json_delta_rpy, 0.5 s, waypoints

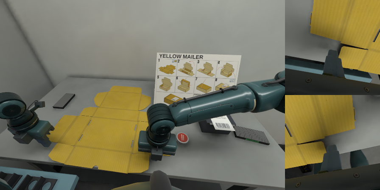R 307 -11 42, -1 0 -100, 0 -100 0, 0. L 306 414 42, 0 1 -100, 1 -100 -1, 0. Base. Head 7 39. Camera 114 10 480, 77 10 -63, 12 -99 0

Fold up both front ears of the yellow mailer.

{"right": {"position": {"x": -0.8, "y": -2.3, "z": -32.3}, "rotation": {"roll": 0.1, "pitch": 0.0, "yaw": 0.1}}, "left": {"position": {"x": -0.6, "y": 3.1, "z": -33.0}, "rotation": {"roll": -0.3, "pitch": 0.0, "yaw": -0.1}}, "base": {"forward": -0.2, "left": -0.3, "turn_left": 0.0}}
